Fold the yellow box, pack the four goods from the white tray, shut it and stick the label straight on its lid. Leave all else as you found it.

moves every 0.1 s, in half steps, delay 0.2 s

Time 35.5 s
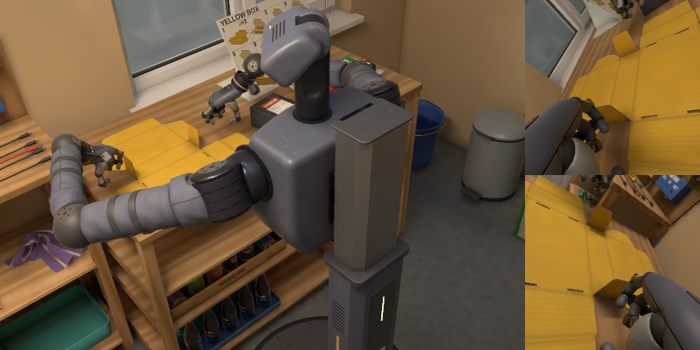C537 R453744636489599499402489483028t516517607i516576607m506544575r490540566l478539560e557700619 L380744574503599510466510407028t516483606i516423608m506456574r490460566l478461560e391699473

R570548502 L487548430
R539528500 L494528461
L499508489
L500502500500500500500
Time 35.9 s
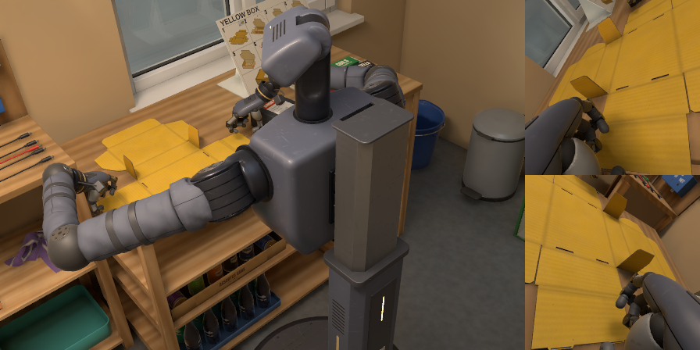C537 R472755636489599499402489483028t516517607i516576607m506544575r490540566l478539560e573703617 L376755556504599510466510407028t516483606i516423608m506456574r490460566l478461560e392700459

hold
hold
R499514498 L500514500
R499528498 L498528501
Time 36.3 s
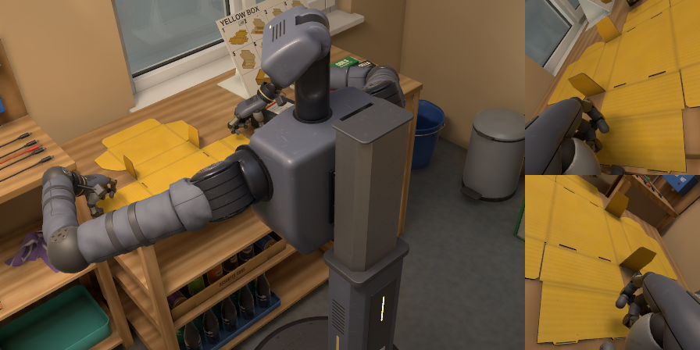C537 R472755636489599498402489483028t516517607i516576607m506544575r490540566l478539560e575703616 L376755556504599510466510407028t516483606i516423608m506456574r490460566l478461560e392700457

R497534497 L496532501
R496528499 L496528499
R499520498 L500520500
R499510498 L504510501
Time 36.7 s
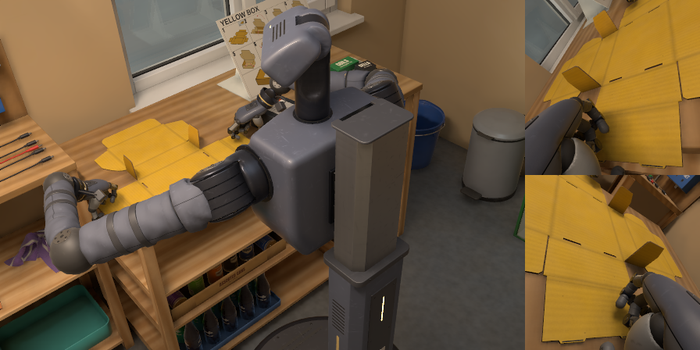C537 R472761636489599498402489483028t516517607i516576607m506544575r490540566l478539560e574705616 L376761556504599510466510407028t516483606i516423608m506456574r490460566l478461560e393702458

R495506495 L507504506
R492506492t501501500 L508502508
R488506491 L510500509
R488504491 L508498508
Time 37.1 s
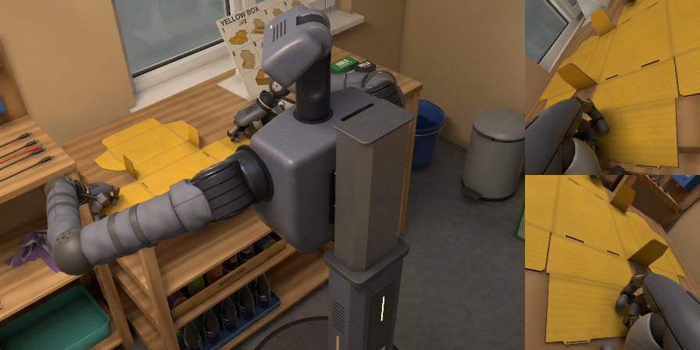C537 R471762635489599499402489483028t515517607i516576607m506544575r490540566l478539560e573706615 L377763557504599510466511407028t516483606i516423608m506456574r490460566l478461560e393703459

R492498492 L507492506
R492490492 L506486508
R492482492 L506480508
R492476492 L511476507t502498499
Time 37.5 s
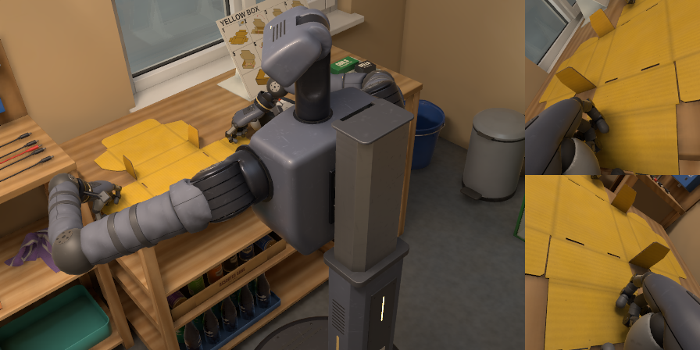C537 R470762634490599499402490483028t514517607i516576607m506544575r490540566l478539560e572706616 L378763557503599510466510407029t515484607i516423608m506456574r490460566l478461560e393703459

R490472489t503503498 L513474507
R489470487e496482507 L515472512t503496498
R483470485501502498500 L518472517500502500500t504496498
R480472482501502496500t505504497 L522474518497500503500
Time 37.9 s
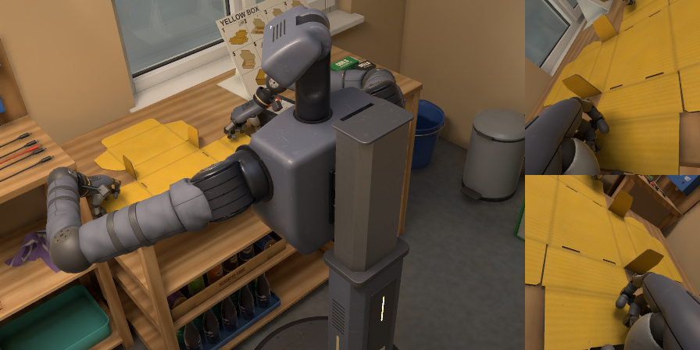C537 R469757633490599499402490483029t514516608i516576607m506544575r490540566l478539560e572705616 L378757558503600510466510407030t514485608i516423608m506456574r490460566l478461560e393701459

R477478477507500489500 L525480521491500510500t504496498
R474484474513500483500 L527486524486500515500t505496498e491480525
R470492473518500478500t505502498 L529494524480500520500e491480535
R470498473521500475500 L529500524477500523500e492482537
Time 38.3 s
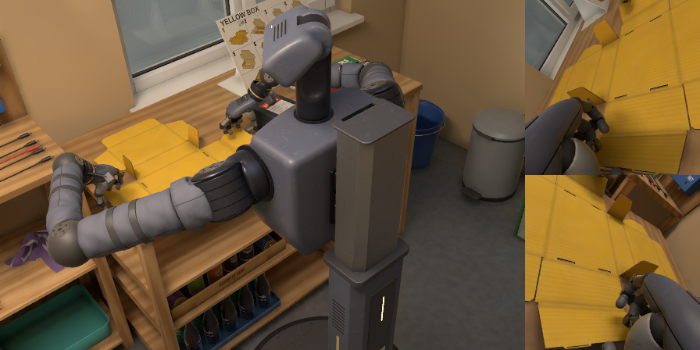C537 R467751631496600504401496483027t515518606i516576607m506544575r490540566l478539560e570701618 L381751561497600505465504407028t515483606i516423608m506456574r490460566l478461560e392699460

R470504473522500473500t505500499 L529504524477500525500
R469508475522500473500 L527506524476500527500
R471510476522500473500t504498500 L527510524478500527500t503501500
R478512480518502478500 L522510518482498522500
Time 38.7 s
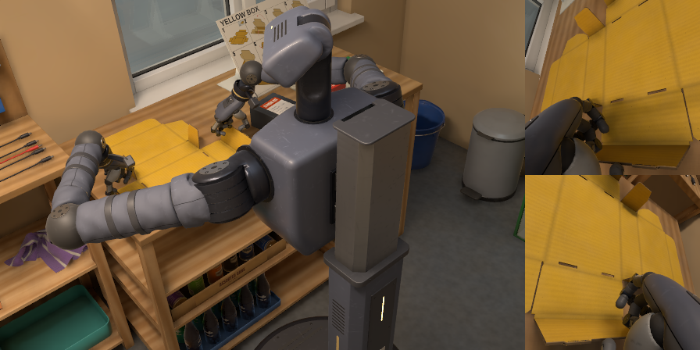C537 R462748627514597519403518484025t517520605i516576607m506544575r490540566l478539560e558696620 L386748564479597489466482408025t517480605i516423608m506456574r490460566l478461560e390694469

R497510495503502497500t503497500 L503508503497498503500t502502501
R518508511487500517500 L485504486513500483500t501503501
R530508520479500525500t502497500 L476506475522500473500
R532510521476500529500t502497500 L476508473524500471500t501502500
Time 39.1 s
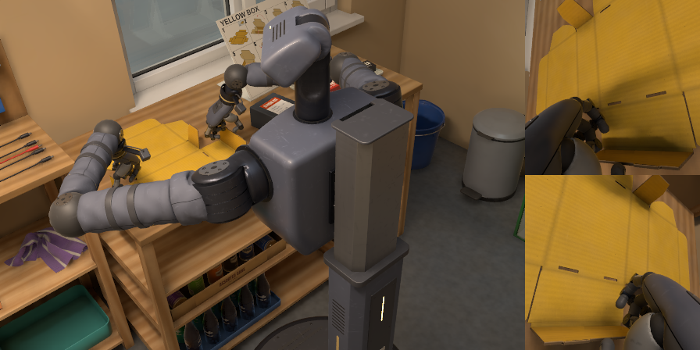C537 R458748625524593527405529486025t518520605i516576607m506544575r490540566l478539560e548693620 L388748567469593481468471410026t518481606i516423608m506456574r490460566l478461560e390693476

R534504511476500529500t501497500 L483502469524500471500
R540494496476502527500t501497500 L495492464524500473500t501501500
R543478476479502525500t498499500 L514478454523498477500t498500500
R545474456484500523500e575494489 L537474448518498480500
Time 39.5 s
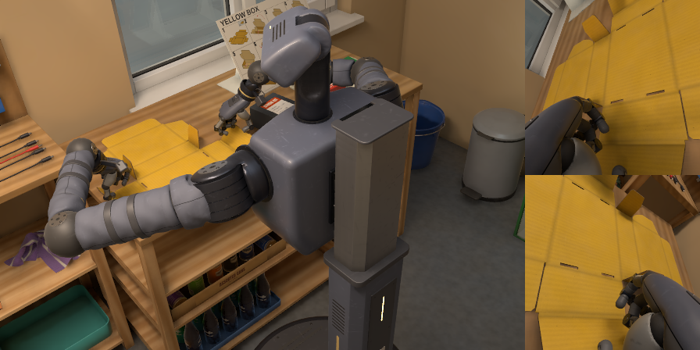C537 R465748628503600508402504483028t519517606i516576607m506544575r490540566l478539560e564698620 L384748561492600499464496407028t518483606i516423608m506456574r490460566l478461560e390695464

R535490431491500512500t498501500 L564490453511500488500
R522514415 L581516466
R505546427 L571548483e507502481
R494566451 L548566498499500498500e503514505
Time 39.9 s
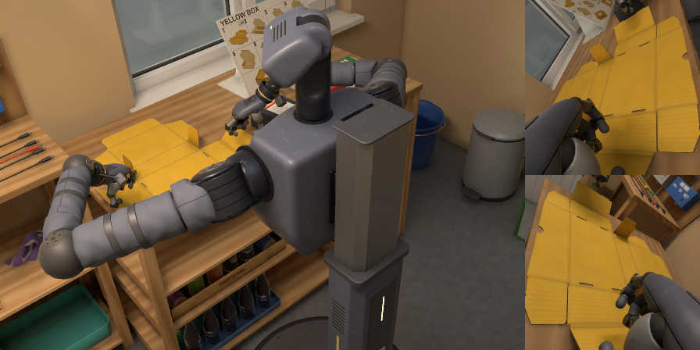C537 R473745615490599499402490483028t517517607i516576607m506544575r490540566l478539560e579698617 L395745551503599510465511407028t516483606i516423608m506456574r490460566l478461560e393694448

R492548475 L526548505
R498518493
R501500498499500502500 L501500498
R501498498
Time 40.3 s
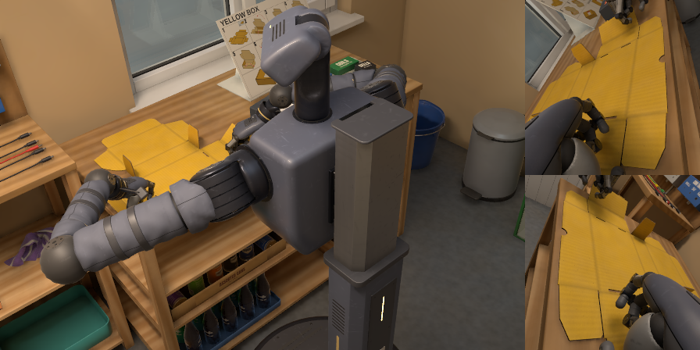C537 R472755606490600499402490484027t516518607i516576607m506544575r490540566l478539560e579702615 L404755550504599510465510407028t516483606i516423608m506456574r490460566l478461560e394695446

hold
R498504501 L500504500
R498516499 L498516499
R501528498 L498528499
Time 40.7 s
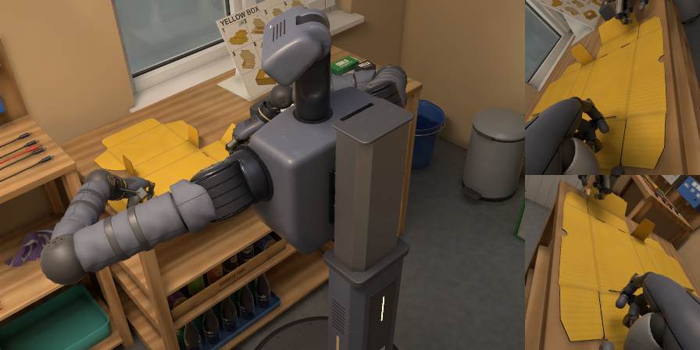C537 R472755606490599498402489484027t516518607i516576607m506544575r490540566l478539560e580702615 L404755550504599510465510407028t516483606i516423608m506456574r490460566l478461560e394695446

R501532498 L500530500
R499528498 L499528502500502500500
R499520498 L499520502
R499512498 L501512502
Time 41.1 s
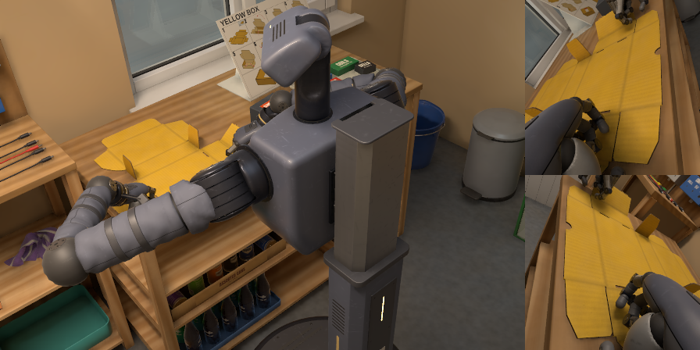C537 R472760606490599498402489484027t516518607i516576607m506544575r490540566l478539560e579704615 L404760550504599510465510407028t516483606i516423608m506456574r490460566l478461560e394697447

R495506497 L505504503
R491506494 L511502507
R488506491 L512502509
R488506489 L508502508
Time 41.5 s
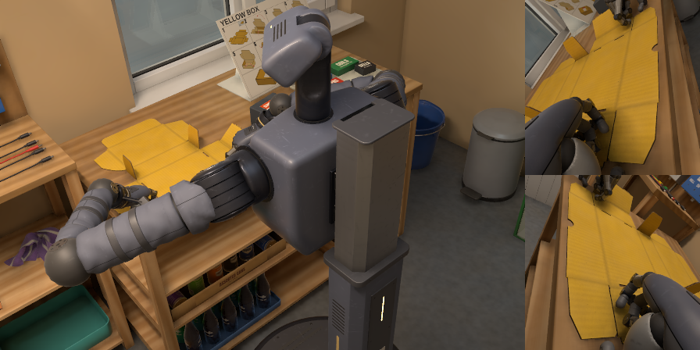C537 R471762605490599499402489484027t516518607i516576607m506544575r490540566l478539560e578706614 L405763551504599510465510407028t516483606i516423608m506456574r490460566l478461560e394699448

R487506486 L500502500
R482506481 L492504492
R479506478t502501499 L487504486t502499500
R479506476 L488502484
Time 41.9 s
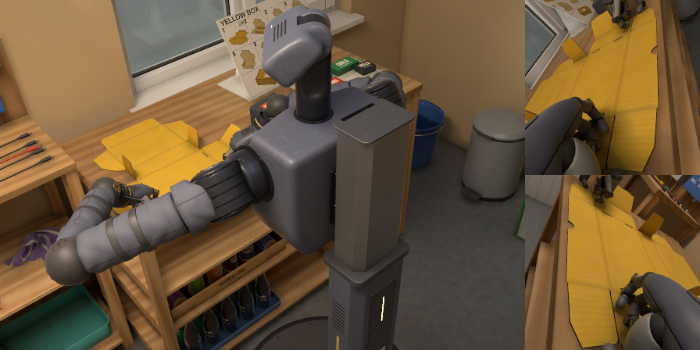C537 R469762604490600499402490484029t514516607i516576607m506544575r490540566l478539560e576706615 L405763551503599509464510407029t515484607i516423608m506456574r490460566l478461560e394699448

R479506476t504502499 L488502484
R479504476 L487504486t503498499
R481504476t505502499 L487504486
R479504476 L487504486t504498499
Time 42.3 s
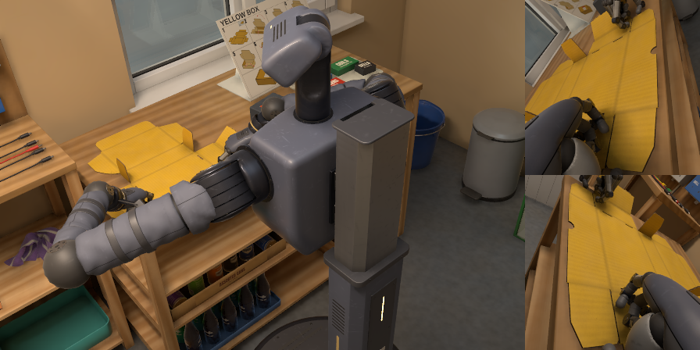C537 R466762601490599499402490483028t513516607i516576607m506544575r490540566l478539560e573708615 L402763548503599509464510407029t514484607i516423608m506456574r490460566l478461560e395698446

R479504476t506502499 L487502486
R479504476 L489502487
R479504476 L489502487
R479504476t506503498 L491502487
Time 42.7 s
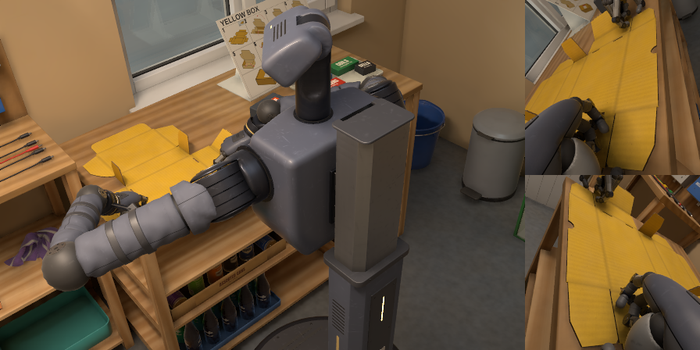C537 R462762597490600499402490483028t515516607i516576607m506544575r490540566l478539560e569710615 L398763544503600509464510407028t515483607i516423608m506456574r490460566l478461560e395696443

R484498481 L497494495
R490488485 L503486503t504498499
R490480489 L508478508
R490472489t503503498 L514474510t504496498
